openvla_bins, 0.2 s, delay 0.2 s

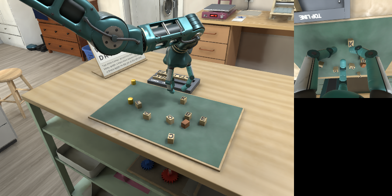R 111 -42 804, 3 86 50, 40 45 -80, 38, tips 0 -27 152, 24 14 153, -24 14 152. Base. Camera 494, -6 -83 -55

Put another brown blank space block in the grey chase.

130 153 99 134 112 117 65 128 128 128 128 128 128 128 128 128 128 128 128
